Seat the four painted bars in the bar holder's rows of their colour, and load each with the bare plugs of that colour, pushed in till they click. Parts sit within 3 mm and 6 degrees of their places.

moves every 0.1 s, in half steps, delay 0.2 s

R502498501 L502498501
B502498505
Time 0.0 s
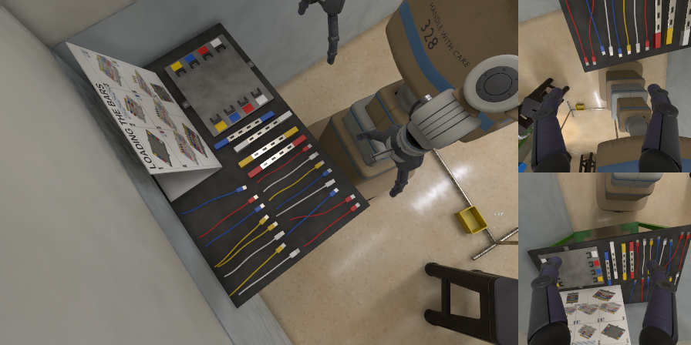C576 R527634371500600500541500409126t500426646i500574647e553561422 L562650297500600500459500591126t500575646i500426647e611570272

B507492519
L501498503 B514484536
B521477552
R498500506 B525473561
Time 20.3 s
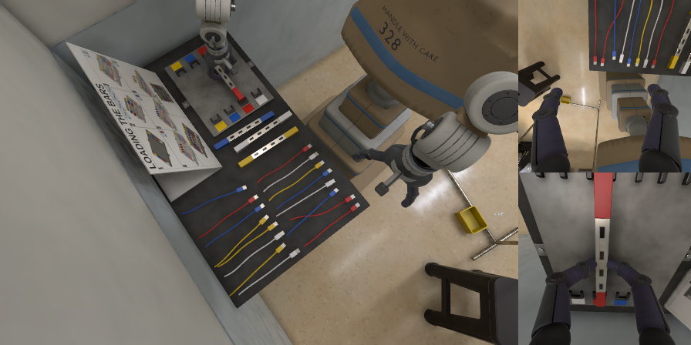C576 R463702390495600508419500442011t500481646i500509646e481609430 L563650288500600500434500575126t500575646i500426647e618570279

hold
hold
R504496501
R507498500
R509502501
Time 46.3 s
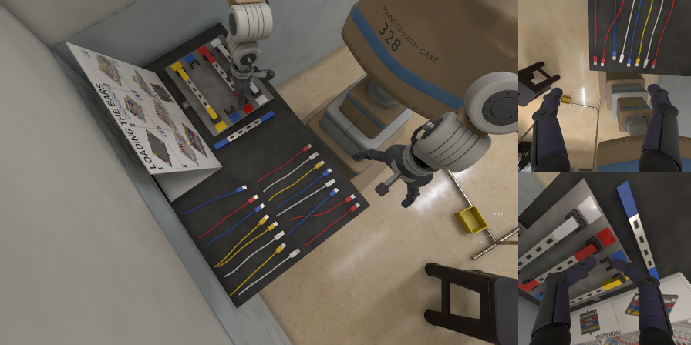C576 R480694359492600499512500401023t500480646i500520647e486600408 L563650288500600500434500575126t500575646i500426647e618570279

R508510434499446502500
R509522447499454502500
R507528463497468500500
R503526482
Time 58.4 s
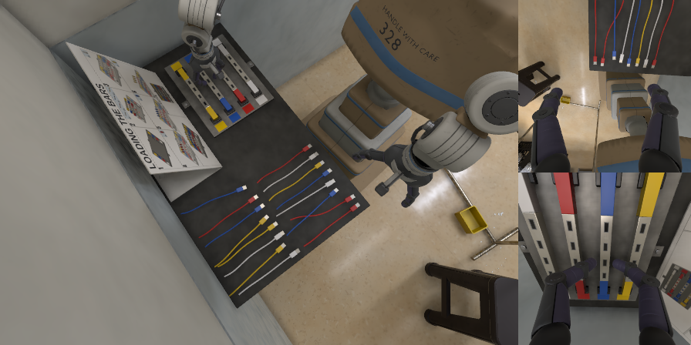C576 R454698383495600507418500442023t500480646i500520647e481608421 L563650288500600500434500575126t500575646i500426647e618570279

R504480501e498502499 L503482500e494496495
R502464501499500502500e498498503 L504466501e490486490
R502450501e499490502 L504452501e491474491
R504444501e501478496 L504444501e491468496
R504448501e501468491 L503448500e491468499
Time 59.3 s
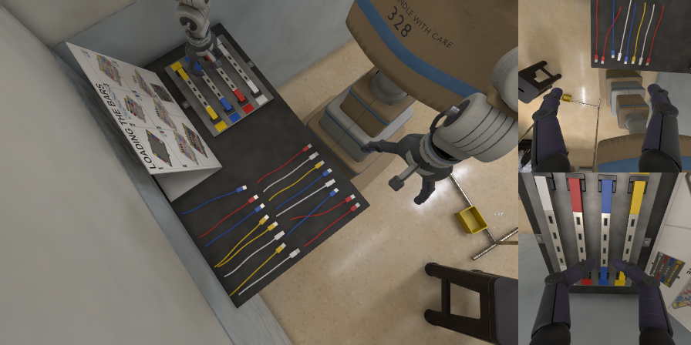C576 R454684383495600506418499442023t500480646i500520647e481602423 L563636288500600500434500575126t500575646i500426647e616561277

R504458501e501460491 L503460500e491470496
R504472501e503468490 L504472501e492474494
hold
hold
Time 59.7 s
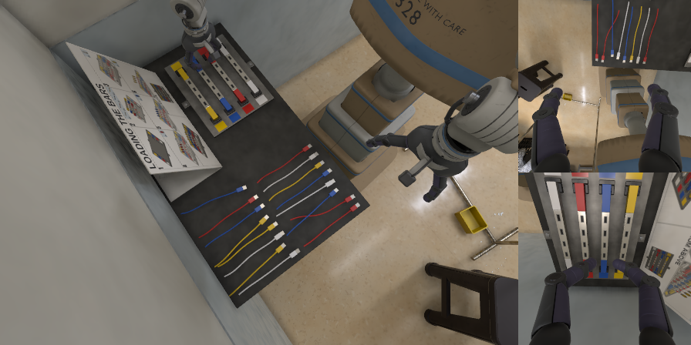C576 R454675383495600506418499442023t500480646i500520647e482593423 L563628288500600500434500575126t500575646i500426647e615554276

hold
hold
hold
hold
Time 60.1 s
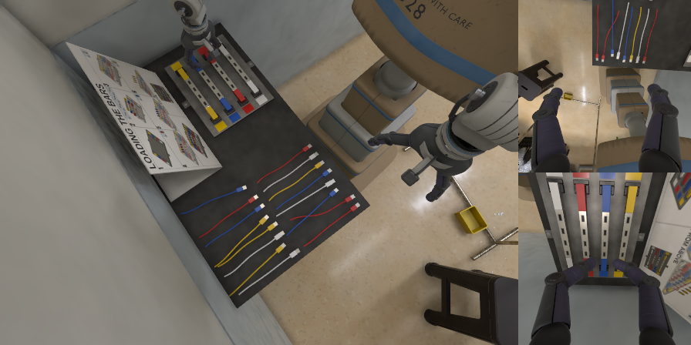C576 R454674383495600507418499442023t500480646i500520647e482591423 L563626288500600500434500575126t500575646i500426647e615553275

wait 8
R508494496498500496500t500494500i500506500 L509500494503496502500t500493500i500507500
R514492491493500492500 L517504487506490505500t500488500i500512500e527504480
R524490480486500485500e500492503 L530508475513480509500t500488500i500512500e555506466
R533490475479500477500e500488507 L541510468518474513500t500491500i500511500e578510458
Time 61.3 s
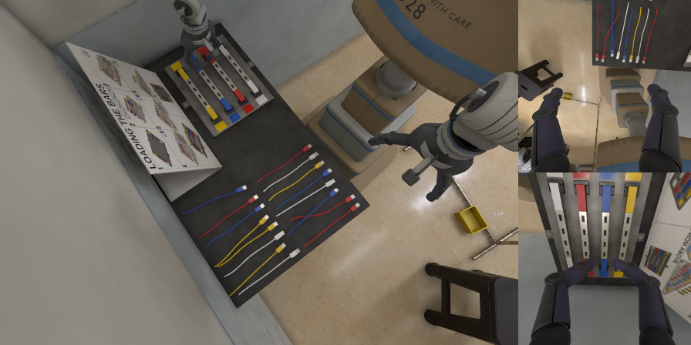C576 R454674382497600505418500442028t500477646i500522647e482591423 L564627287499600501432498574124t500571646i500430647e618553273

R542486463472502470500e500492510 L547512460521470515500t500493500i500511500e592516456
R548486458469502465500e499498512 L548512458524468515500t500495500i500511500e595526458
R549484457466502462500e500510510 L548514458525466516500t500495500i500511500
R550484455464502461500e496522512 L548514458524466518500t500494500i500511498
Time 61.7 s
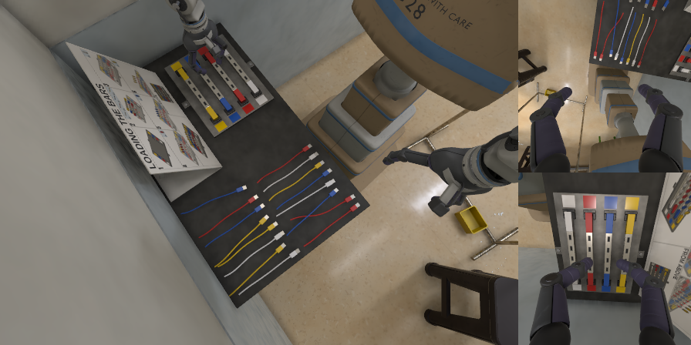C576 R462672375514598489418505442035t500474646i500526647e482589426 L571629280489598513420483558097t500558646i500445647e637556264

R553486455464502461500 L551514458524466518500t500493500i500511494
R553488455464502461500 L551514458525464516500t500492500i500512489
R552488456462502460500 L553516455525462516500t500492499i500512486
R552488456462502460500 L554518453525462516500t500492495i500511489
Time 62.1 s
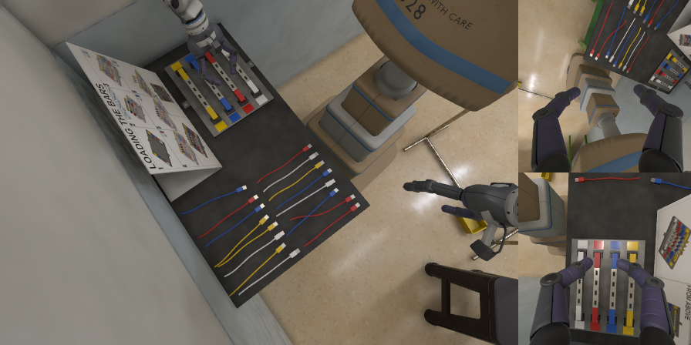C576 R471670366536588469420512441035t500474646i500526647e481592428 L579632272474593524413466535078t500552646i500457645e654565259

R552488456465504460500 L557520452527462517500t500492492i500510494
R552490459469506458500 L559520449530458520500t500492490i500510498
R550490462471508459500 L558522448532452521500t500488488i500512499
R549492467473508458500 L556528447535446520500t500490491i500505499
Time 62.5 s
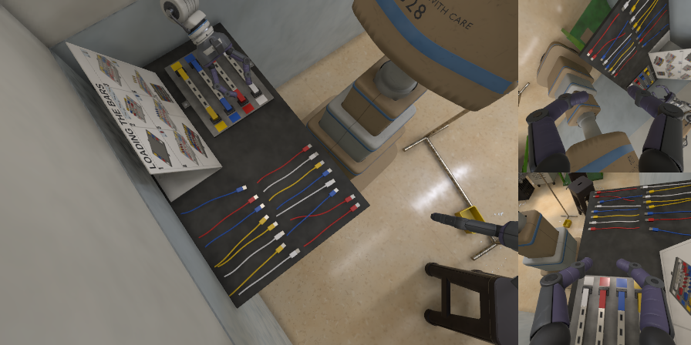C576 R484667354559561447424521438035t500474646i500526647e482604430 L591637261452581532414450498051t500540640i500472631e680585260

R544492473477510461500 L539534454537444517500t500492495i500505500
R542494476479510460500 L518540461542440513500t500495498i500503500
R540496479483510463500 L489546475545438506500t500495499
R537496483487510463500 L463548486546440499500t500495500
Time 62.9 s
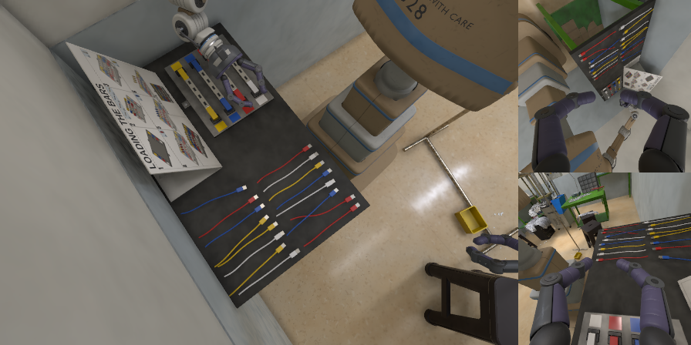C576 R493665348569536437427530438035t500474646i500526647e483614431 L600642251432567530428445458032t500529630i500480630e692596267

R534496488489510465500 L437548501544444495500t500493500
R533496489489510467500 L419550510543446492500
R531496491492510467500 L407552516544446487500t500496500
R530496492494510468500 L400552518543446485500t500501500i500502500
